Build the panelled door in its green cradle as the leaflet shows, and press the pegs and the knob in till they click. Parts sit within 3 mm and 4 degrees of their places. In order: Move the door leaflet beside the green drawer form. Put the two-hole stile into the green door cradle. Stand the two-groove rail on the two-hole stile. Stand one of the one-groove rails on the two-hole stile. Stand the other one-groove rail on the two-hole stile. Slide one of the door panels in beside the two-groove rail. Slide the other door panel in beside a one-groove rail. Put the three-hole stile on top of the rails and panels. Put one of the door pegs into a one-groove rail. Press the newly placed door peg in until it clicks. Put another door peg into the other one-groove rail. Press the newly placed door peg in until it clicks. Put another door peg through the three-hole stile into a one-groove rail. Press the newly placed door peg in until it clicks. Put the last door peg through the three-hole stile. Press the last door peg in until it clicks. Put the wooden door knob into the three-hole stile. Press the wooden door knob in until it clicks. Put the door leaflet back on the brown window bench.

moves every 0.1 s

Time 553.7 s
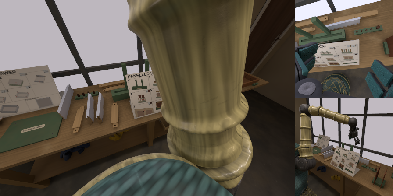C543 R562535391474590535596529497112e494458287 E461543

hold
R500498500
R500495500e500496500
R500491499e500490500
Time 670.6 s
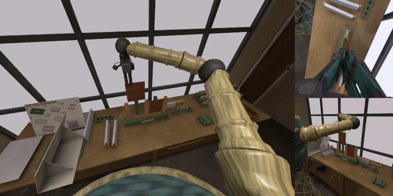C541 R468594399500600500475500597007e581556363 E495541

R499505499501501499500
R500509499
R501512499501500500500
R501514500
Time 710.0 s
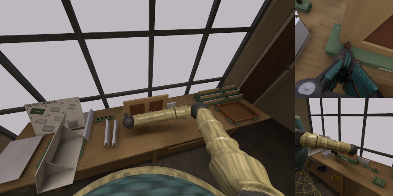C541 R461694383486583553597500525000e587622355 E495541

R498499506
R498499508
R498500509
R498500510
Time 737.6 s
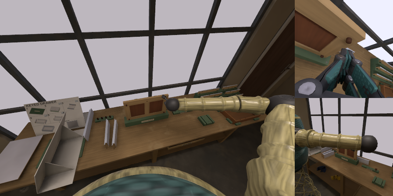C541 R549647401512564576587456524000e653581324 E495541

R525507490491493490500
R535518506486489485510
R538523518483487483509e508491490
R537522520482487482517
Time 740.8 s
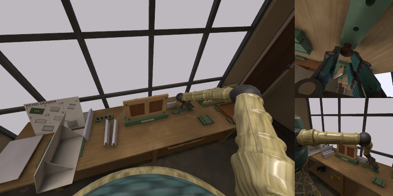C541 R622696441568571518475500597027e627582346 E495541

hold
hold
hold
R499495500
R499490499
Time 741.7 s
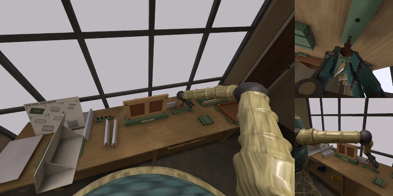C541 R621688440567572519476498597027e630577344 E495541

R479473475507511512500e527484479
R468470467510514516500e533484473
R462469464510515518500e532488473
R459468466510516519500
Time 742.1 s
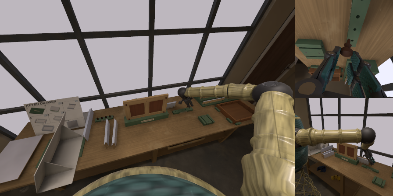C541 R609676427554582518496481598027e643571334 E495541

R457470468510515519500
R455471468510515518500
R454471469510515518500
R453472470510515518500
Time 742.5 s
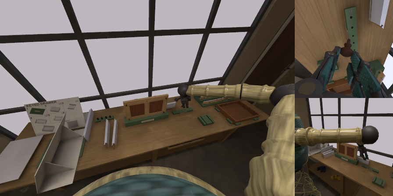C541 R590664413534591522524468592027e652567325 E495541

R452473471510515519500e514500483
R451474472510514519500e511502486
R450475473510514518500e510503489
R448476475510515518500e505502495
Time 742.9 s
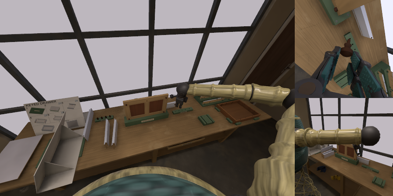C541 R570652401515594532551465578027e657566319 E495541

R446479476510515519500e501503499
R445480478510514519500e498504503
R444483480510514519500e493505509
R442486482511515519500e489507515
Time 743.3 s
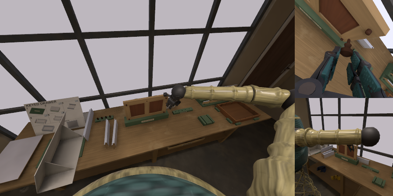C541 R547643392498590544575472560027e656568321 E495541

R440490485511515519500e482510522
R440495489511515519500e474516528
R439502495511514518500e469522533
R441509500510513517500e463528536
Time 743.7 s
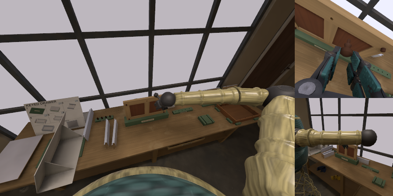C541 R521641387486579560592488537027e645574333 E495541

R452513505508510514500
R465514506506507510500
R481509504503504505500
hold
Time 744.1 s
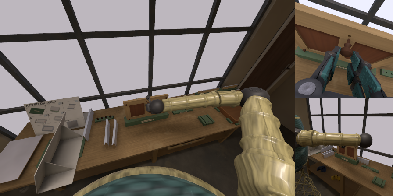C541 R505646389483571568597499525027e633583342 E495541

R499501500
hold
R500501500501500500500
R500500502
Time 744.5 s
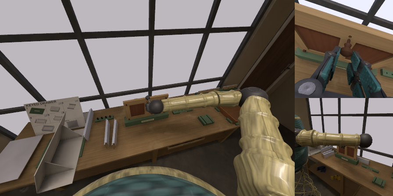C541 R505646389482571569597499525027e633583342 E495541

R500500504
R499501505
R498501506
R498500508
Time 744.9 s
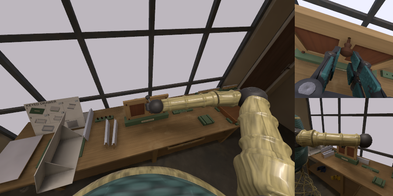C541 R505646391482570569597499525027e632583343 E495541

R498500508
R498500506
R498500505
hold
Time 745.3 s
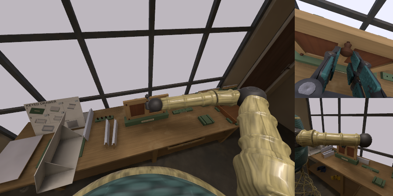C541 R504646394482570569597499525027e632583343 E495541

R499500501
hold
hold
R500500500500500500510
R500500500500500500508
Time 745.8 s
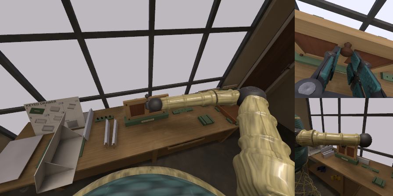C541 R504646394482570569597499525027e631583343 E495541

hold
hold
R499500499
R501500495
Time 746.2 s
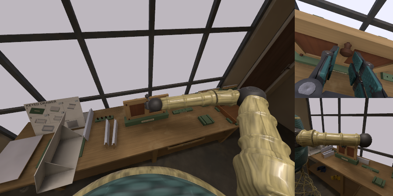C541 R504646394482570569597499525035e631583343 E495541

R502501490
R503502488501500500500
R502502488
R501501493
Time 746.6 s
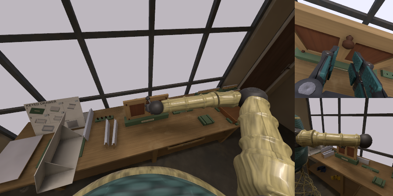C541 R505647389482570570597499525035e633584342 E495541

hold
hold
R500499500500499501465
hold
R500500499500500500500
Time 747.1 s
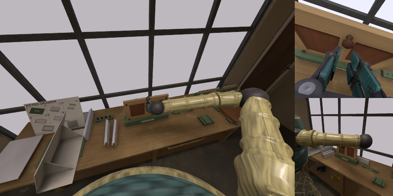C541 R505647389481569569597500526014e634584342 E495541

hold
hold
hold
R499499501
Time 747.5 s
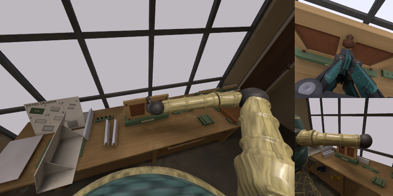C541 R505647389482570569597500526000e634584342 E495541

R499499503
R498500504
R498499504
R499498504
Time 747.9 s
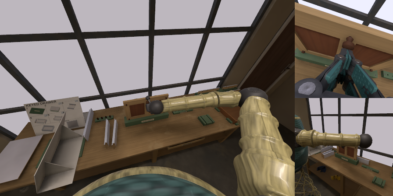C541 R505647390482570569597500526000e633584342 E495541

R499499505
R499500506
R498500506
R498500507e498503501
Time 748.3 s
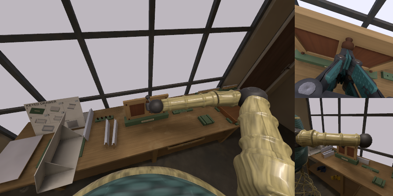C541 R504647392482570569597500526000e632583343 E495541

R498500508
R498501508
hold
R499501505
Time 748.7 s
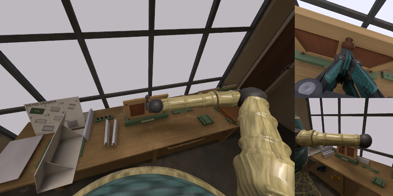C541 R504647393482570569597500526000e632584343 E495541

R500501501
R501501496
R502502492
R502501491
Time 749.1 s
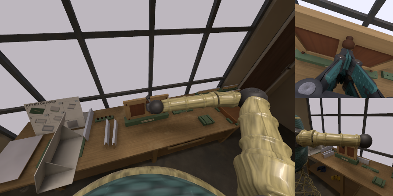C541 R505647390482570569597500526000e633584342 E495541

hold
hold
hold
R497495487
